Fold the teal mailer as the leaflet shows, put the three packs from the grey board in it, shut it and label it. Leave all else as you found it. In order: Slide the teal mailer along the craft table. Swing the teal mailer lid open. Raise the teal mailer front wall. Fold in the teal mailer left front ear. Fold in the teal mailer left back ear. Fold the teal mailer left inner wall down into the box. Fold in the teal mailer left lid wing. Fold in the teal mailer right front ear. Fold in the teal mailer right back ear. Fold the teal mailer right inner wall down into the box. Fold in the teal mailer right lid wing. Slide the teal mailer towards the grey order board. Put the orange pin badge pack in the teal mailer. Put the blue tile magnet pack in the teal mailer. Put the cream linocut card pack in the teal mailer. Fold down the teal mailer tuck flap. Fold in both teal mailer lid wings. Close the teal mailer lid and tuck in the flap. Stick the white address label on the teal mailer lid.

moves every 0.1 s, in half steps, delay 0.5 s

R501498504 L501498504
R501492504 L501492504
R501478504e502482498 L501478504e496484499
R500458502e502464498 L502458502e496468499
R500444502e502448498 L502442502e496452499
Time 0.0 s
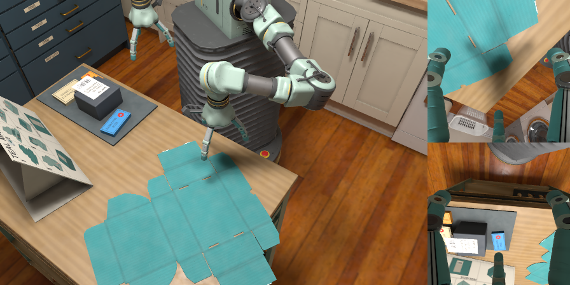C550 R441708536500600500550500413142t500418647i571541647m429541647e403666592 L501727446500600500450500587142t500582647i571459647m429459647e568687456

R503440504e502444498 L502438502e496446499
R503448504e500450498 L501448504e498448498
R503466504e500466498 L500464502e496462501
R500482502
hold
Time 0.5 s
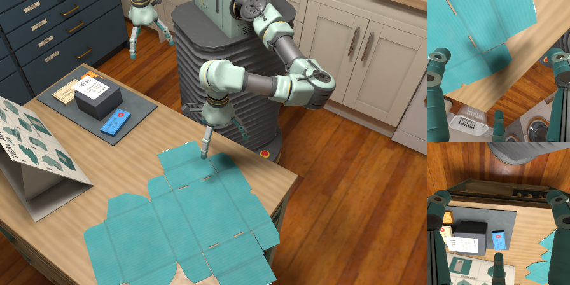C550 R441704536500600500550500413142t500418647i571541647m429541647e403661592 L501724446500600500450500587142t500582647i571459647m429459647e568683456

hold
hold
L501496504
hold
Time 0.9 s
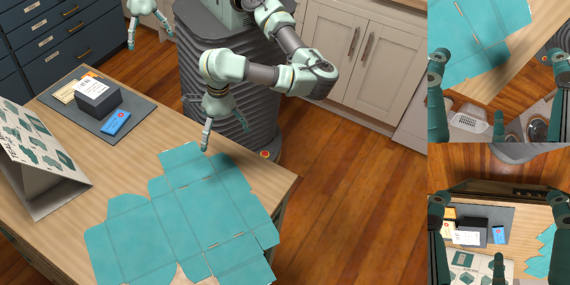C550 R441697536500600500550500413142t500418647i571541647m429541647e403654592 L501716446500600500450500587142t500582647i571459647m429459647e568676456

L491498509500488500500t500493500i494503500m506503500
L470500520500458500500t500488500i489506500m511506500
L448502533500428500500t500488500i490506500m510506500
L431502542500406500500t500491500i491506500m509506500e429528479
L423504545500396500500t500494500i491506500m509506500e423516480
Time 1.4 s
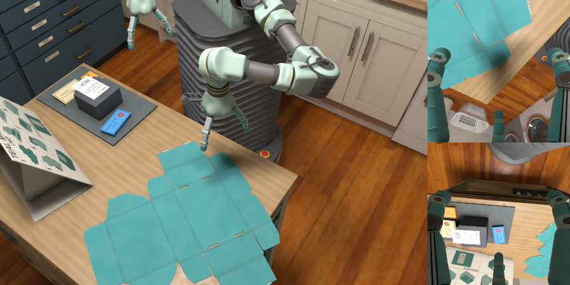C550 R441697536500600500550500413142t500418647i571541647m429541647e403654592 L501716445500600500450500587142t500582647i571459647m429459647e568676456

L421502545498394500500t500495500i490506500m510506500e419498481
L421502545498394500500t500495500i490505500m510505500e417496483
L422502547498394500500t500494500i490505500m510505500e415500485
L423502545500392500500t500493500i490505500m510505500e416500489
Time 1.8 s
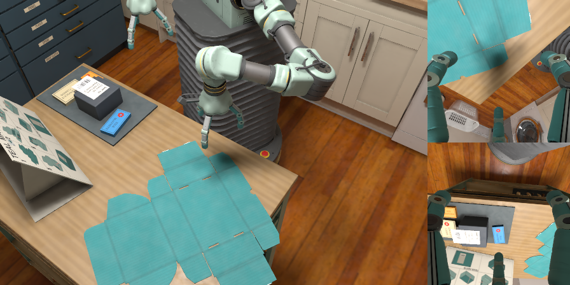C550 R441696536500600500550500413142t500418647i571541647m429541647e403654592 L496717448500600500432500573124t500570647i561465647m439465647e561680454

L423502545500392500500t500492500i491506500m509506500e416500493
L423504545500392500500t500491500i496502500m504502500e417496495
L422504547500392502500t500491500i496502500m504502500e413500500
L422506547500394502500t500491500e411504502
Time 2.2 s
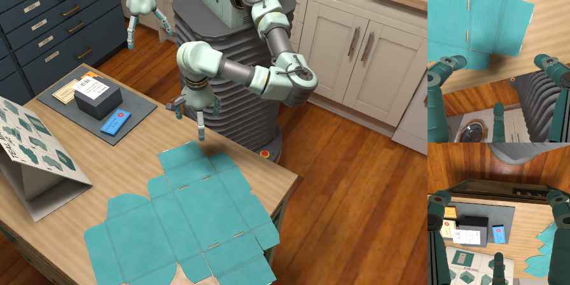C550 R441697536500600500550500413142t500418647i571541647m429541647e403654592 L484718455500600500403500524103t500563647i550471647m450471647e549680451

L422502547500392500500t500502499i496502499m504502499e414498504
L421502545500392500500t500491499i485509497m515509497e410500508
L423502545500392500500t500499500i499501500m501501500e415496510
L423502545498392500500t500488499i490506498m510506498e415500514
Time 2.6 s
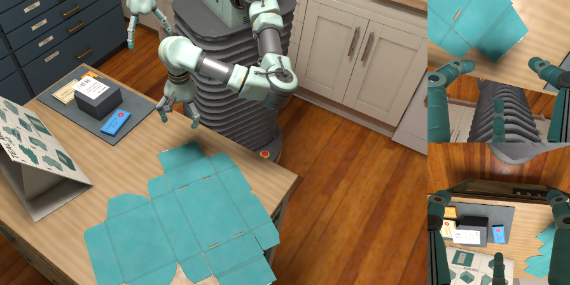C550 R441696536500600500550500413142t500418647i571541647m429541647e403654592 L472719462501600500406501467083t500553647i541476647m459476647e536679450

L424504547498394500500t500500501i507496501m493496501e412502518
L431502542498406500500t500501500i506497501m494497501e422506519
L454502531500434500500t500503500
hold
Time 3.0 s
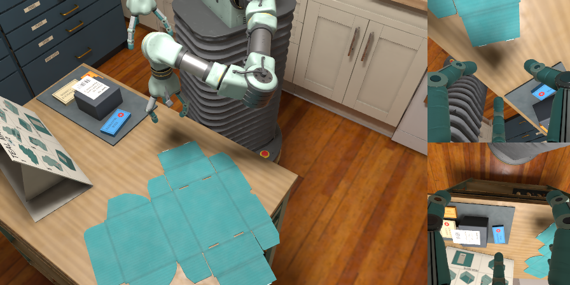C550 R441697536500600500550500413142t500418647i571541647m429541647e403654592 L459720469500600500439501420066t500547646i533481646m467481646e523679451

L493498507
hold
hold
hold
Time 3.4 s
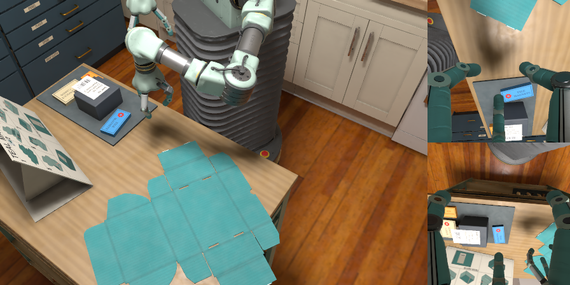C550 R441696536500600500550500413142t500418647i571541647m429541647e403654592 L446721476501600500494500400072t500545647i537478647m463478647e510679454

hold
L501496504
L501494506
hold
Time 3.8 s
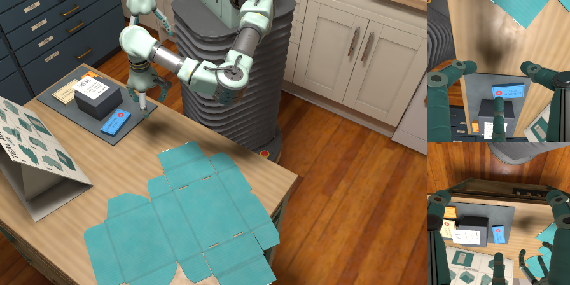C550 R441696536500600500550500413142t500418647i571541647m429541647e403654592 L446721476501600500500500400073t500545646i539478647m461478647e509680454

hold
hold
hold
B500502504
B501508512
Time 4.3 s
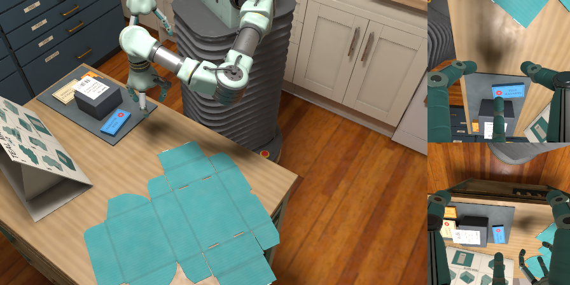C550 R441696536500600500550500413142t500418647i571541647m429541647e403654592 L445721476501600500500500400073t500545646i539478647m461478647e509680454

B501515523
B502523534
L507500493500500502500 B502530545
B502536555
L506498497 B501541564
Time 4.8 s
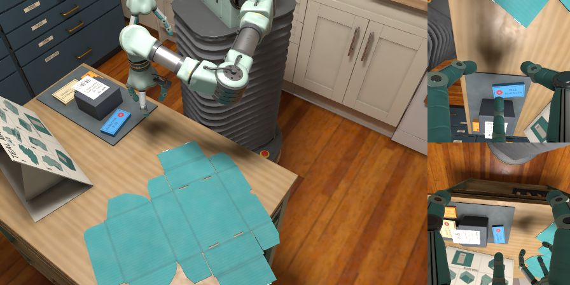C550 R441696535500600500551500414142t500418647i571541647m429541647e403654590 L446720476501600500501500400073t500545646i539478647m461478647e511679453

B501546571
B502550577
B502553582
B501555584
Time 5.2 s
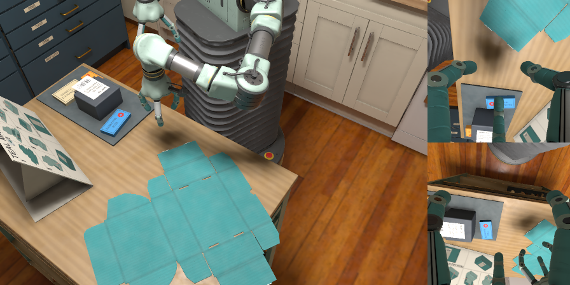C550 R452697519500600500559500419142t500418647i571541647m429541647e410654566 L463720460501600500511500401073t500545646i539478647m461478647e534680443

B501555585
B501555584
B501553582
B501551578
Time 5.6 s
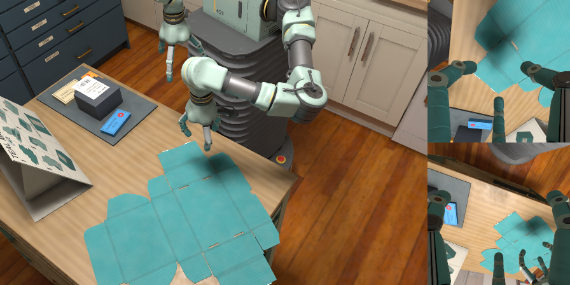C550 R478696491500600500574500433142t500418647i571541647m429541647e428654527 L501720436500600500531500405073t500545646i539478647m461478647e575680433

B502547572
B502542565
B502536557
B501530548
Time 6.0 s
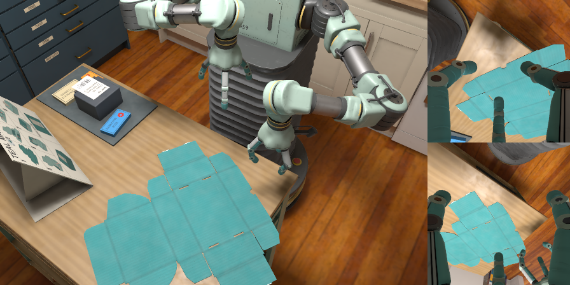C550 R516697465500600500588500453142t500418647i571541647m429541647e458654489 L551721417500600500553500415073t500545646i539478647m461478647e623679432

B501524537
B501517526
B501509514
hold
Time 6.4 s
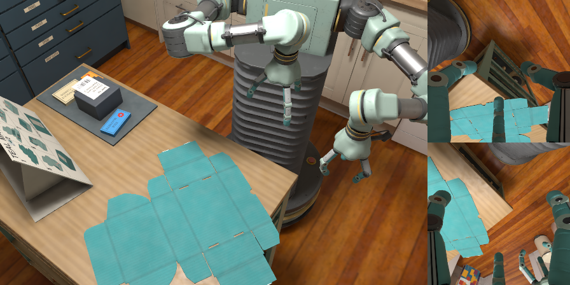C550 R551697451500600500596500471142t500418647i571541647m429541647e487654464 L595721411500600500569500427073t500545646i539478647m461478647e660679440

hold
hold
hold
hold
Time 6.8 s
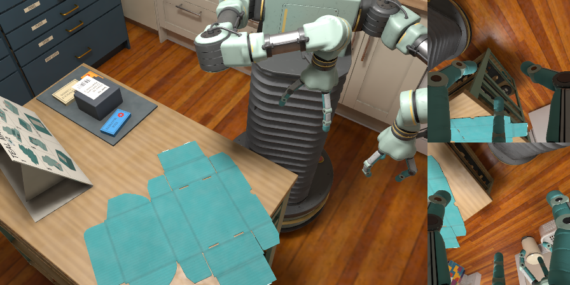C550 R569696447500600500598501481142t500418647i571541647m429541647e501654455 L617720412500600500576500434073t500545646i539478647m461478647e675679445

hold
hold
hold
hold
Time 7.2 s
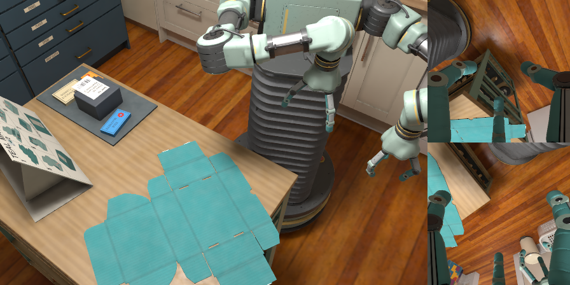C550 R568696447500600500598500481142t500418647i571541647m429541647e501654455 L616720412500600500575500434073t500545646i539478647m461478647e675679445

hold
hold
hold
R466518485500492500500
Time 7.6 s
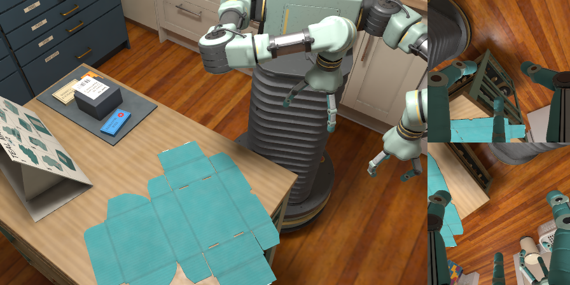C550 R569696447500600500598500481142t500418647i571541647m429541647e501654455 L617720412500600500576500434073t500545646i539478647m461478647e675680445

R431540465500486500500
R400558449500480500500
R391564442500478500500
R389566440500476500500
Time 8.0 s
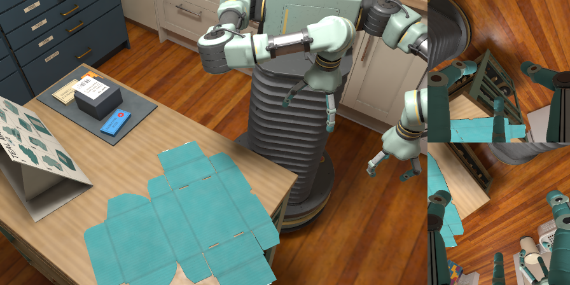C550 R569696447500600500598500481142t500418647i571541647m429541647e501654455 L616720412500600500575500434073t500545646i539478647m461478647e675680445

R391566440498476500500
R391566442498476500500
R391566442498478500500
R389566442500478500500
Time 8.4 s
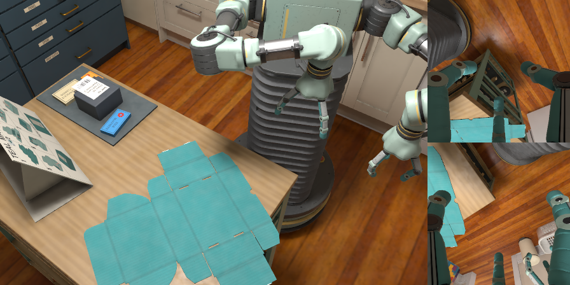C550 R557704440500600501599500490142t500418647i571541647m429541647e490658458 L616720412500600500575500434073t500545646i539478647m461478647e675680445

R389566440500478500500
R389566440500476500500
R389566440498476500500
R389566442498476500500
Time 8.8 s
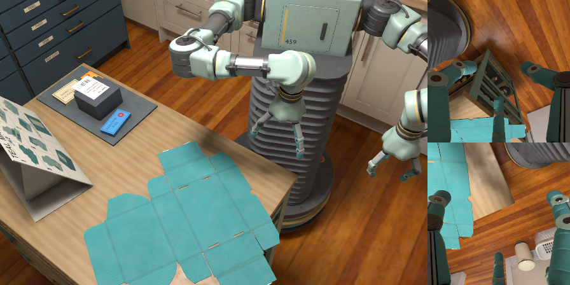C550 R542713432500600500600500501142t500418647i571541647m429541647e478663463 L616720412500600500575500434073t500545646i539478647m461478647e675680445

R389566442498478500500
R391566442498478500500
R391566440498478500500
R395568440498476500500
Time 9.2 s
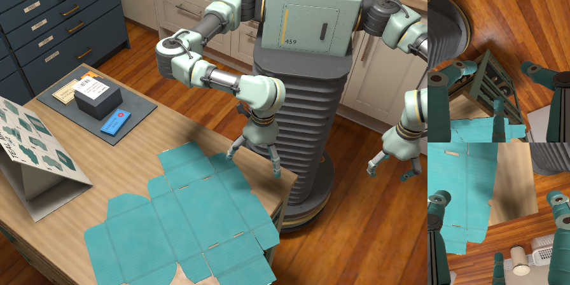C550 R525724422500600501599500514142t500418647i571541647m429541647e469668467 L616720412500600500575500434073t500545646i539478647m461478647e675680445

R399574439498476502500
R413584437498476502500
R429590439498478502500
R456568456498484500500
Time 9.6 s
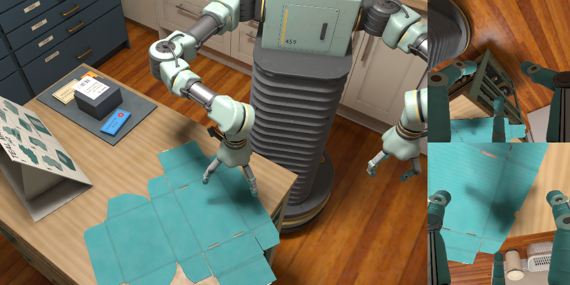C550 R507735413501600501597499526142t500418647i571541647m429541647e465673470 L616720412500600500575500434073t500545646i539478647m461478647e675680445

R479540477498490500500
hold
hold
hold
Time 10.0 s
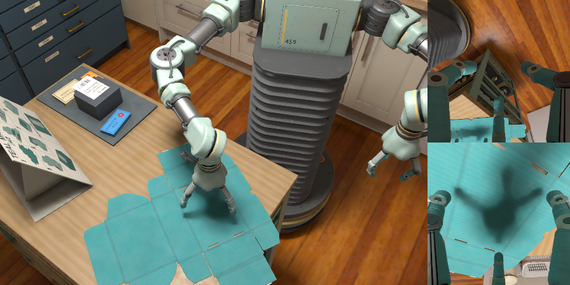C550 R492747402500600501592499538142t500418647i571541647m429541647e469680468 L616720412500600500575500434073t500545646i539478647m461478647e675680445

hold
hold
Rt500492496i506503497m494503497
Rt500479488i517510489m483510489
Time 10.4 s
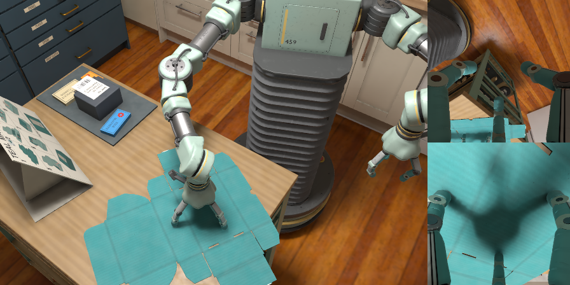C550 R488754398500600500590500543142t500418647i571541646m429541647e472683466 L616720412500600500575500434073t500545646i539478647m461478647e676680445

Rt500474483i518511488m481510488
Rt500478483i518510487m482510487
Ri515508486m485509486
Ri510505491m491505491
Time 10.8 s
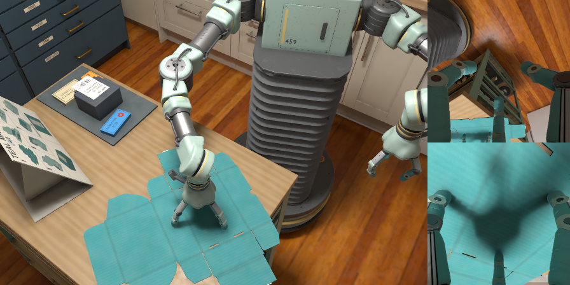C550 R488754398500600500590500543142t500418647i571542646m429542646e472683466 L616720412500600500575500434073t500545646i539478647m461478647e675680445

hold
Ri502501498
hold
hold
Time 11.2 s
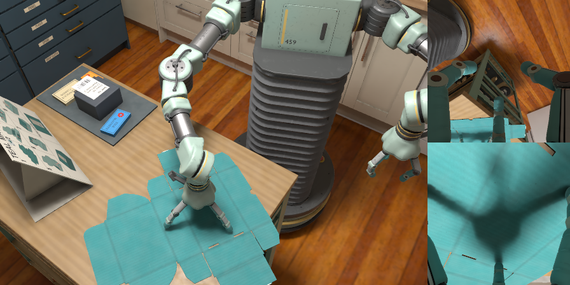C550 R488755398500600500590500544142t500391629i591553634m409552634e472683466 L616720411500600500575500434073t500545646i539478647m461478647e675680445

hold
R501496504
R501494506
hold
hold
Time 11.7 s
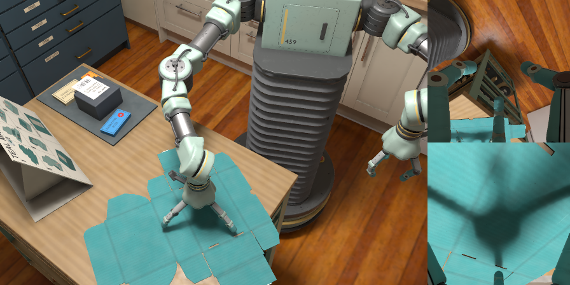C550 R488755398500600500590500544142t500389626i598557627m403556627e472683466 L616720412500600500575500434073t500545646i539478647m461478647e676680445

hold
R500510502
R502524502
R502534502
R503536504
R501532504
R501530504
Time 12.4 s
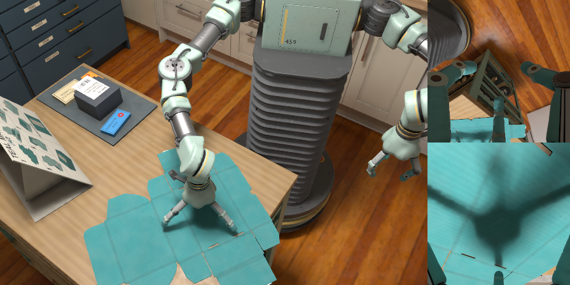C550 R488754398500600500590500544142t500389626i598557627m403556627e471683466 L616720412500600500575500434073t500545646i539478647m461478647e676680445

Rt500499500i497498503
hold
hold
R499526504i495497505m500499501
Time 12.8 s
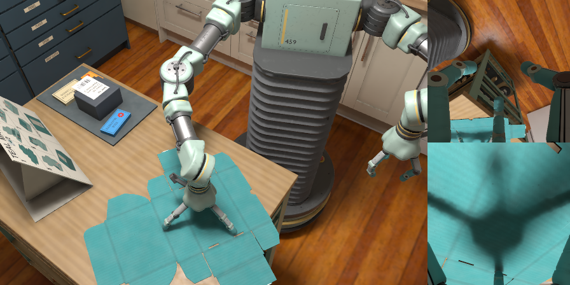C550 R488759398500600500590500543142t500389626i599557625m402557627e473686466 L616720412500600500575500434073t500545646i539478647m461478647e675680445

Rt500502503i494498505
Rt500503503i494499505m501498502
R497524505
R502526518500494498500
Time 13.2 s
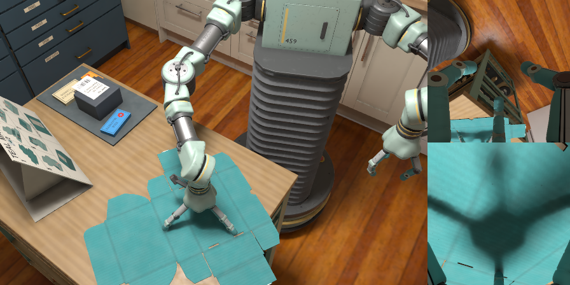C550 R488760398500600499590500543142t500387625i600557625m402557626e473686466 L617720412500600500575500434073t500545646i539478647m461478647e675680445

R510530545500484498500
R520532572500476498500
R527534593500468498500t500502502i499498502m505501504
R528534605500466498500t500505503m508502505
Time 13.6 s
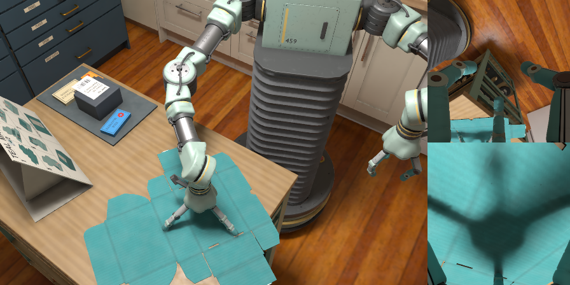C550 R488760398500600500590500543142t500387626i599556625m400557624e474686465 L617720412500600500575500434073t500545646i539478647m461478647e675680445

R527534607498464498500t500506504i498497503m509504505
R527534609500464498500t500507504i496496505m509505505
R527536609502464498500t500507504m509503504
R527538609502464498500m507501505
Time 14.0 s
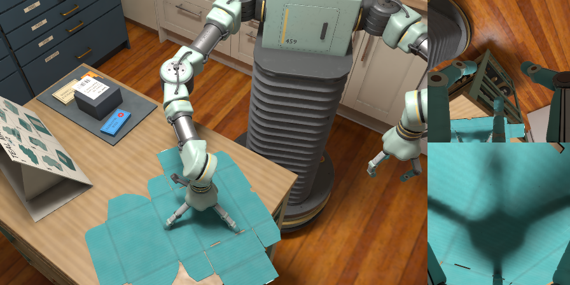C550 R490760402499600501586500550142t500386625i598557626m398556623e468686469 L617721411500600500575500434073t500545646i539478647m461478647e675680445

R527538607502464498500
R524538604504466499500
R521538596504468497500
R520536586504472497500
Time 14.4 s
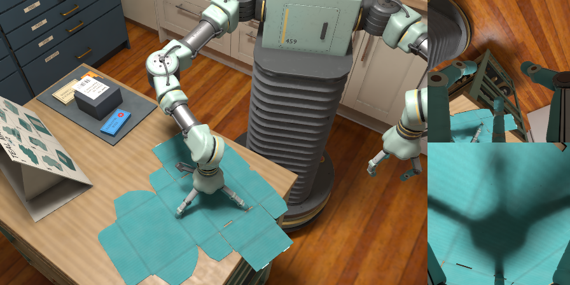C550 R494760416499600499576501565142t500389626i601557624m401561623e459685476 L617720412500600500575500434073t500545646i539478647m461478647e675680445

R517536580504474497500
R513536569504478497500
R507536554
hold
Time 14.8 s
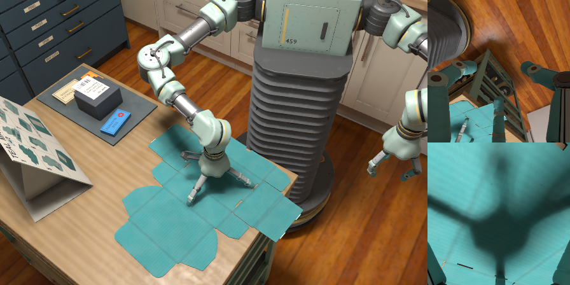C550 R499760431499600499562502578142t500390626i601557623m401561624e453684482 L617720412500600500575500434073t500545646i539478647m461478647e675680445

hold
R499536522
hold
R502536526
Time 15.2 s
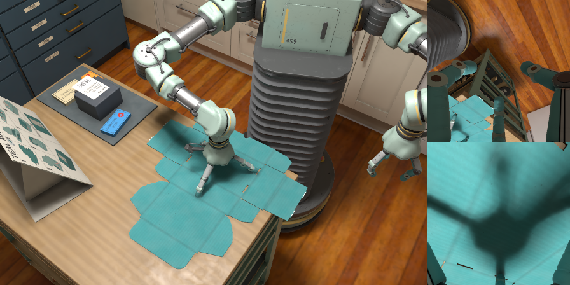C550 R501760438499600498554502584142t500390626i601557623m401561624e451684485 L617720412500600500575500434073t500545646i539478647m461478647e675680445

R514536543504502497500
R527534565504506497500
R539534581504510497500
R542534589504514499500
R542534583504514499500
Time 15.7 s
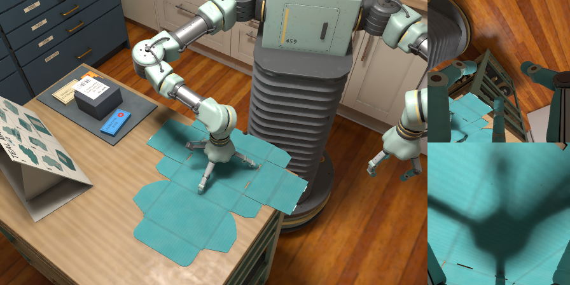C550 R502760439499600498552502585142t500390626i602557623m401561624e450684485 L617720412500600500575500434073t500545646i539478647m461478647e675680445

R534534574504512497500
R524534557t500497499i491504505m501491505
Rt500498500i489508505m500488505
Rm499486504
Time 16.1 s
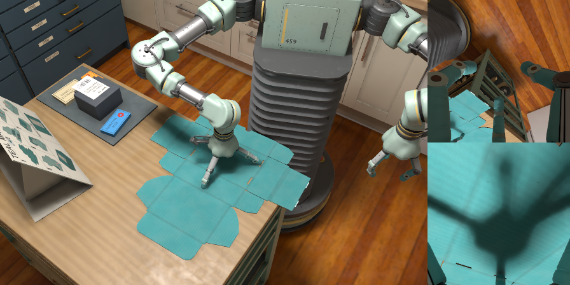C550 R506760447499600498556502583142t500390626i603554623m402561624e450685486 L616720412500600500575500434073t500545646i539478647m461478647e675680445

R503534520502504500500t500500501i488507505m501489504
R502532516t500503504i488507505m504494505
Rt500507506m508500506
hold
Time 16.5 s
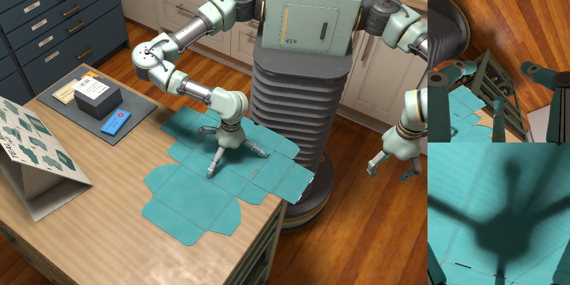C550 R511760454500600499559501581142t500387625i602554624m399556624e450687486 L616720412500600500575500434073t500545646i539478647m461478647e675680445

R500522512t500537523i466477522m539486522
R502502514t500545523i462474522m541483521
R502482514t500544522
R500470512i467480517m534484516
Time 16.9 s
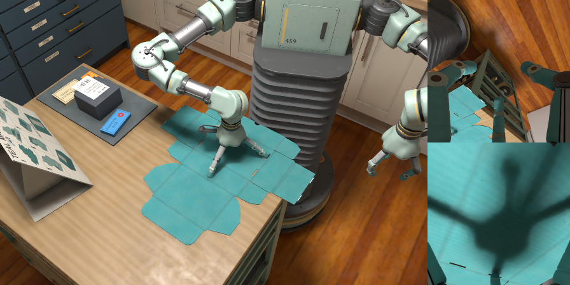C550 R511760455501600501558499581142t500383623i598560625m398551625e450687487 L616720412500600500575500434073t500545646i539478647m461478647e675680445

R497462510i472484511m529486511
R497452508i477487506m522488506
R499450506t500497502i484491502m516491502
R501458504t500490500i488493500m511494500
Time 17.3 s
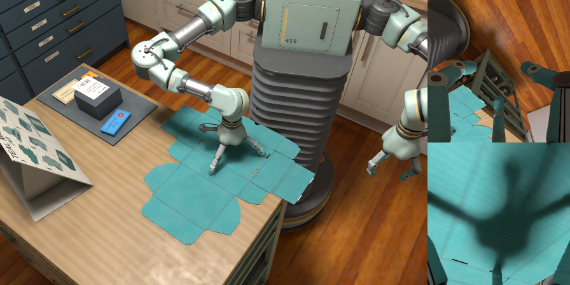C550 R512756455499600499560501580142t500409639i581546638m419545638e450685486 L617720412500600500575500434073t500545646i539478647m461478647e675680445

Ri489493500m511494500
Ri489493500m511494500
Ri490494501m511494501
Rt500518503i483491499m516491499
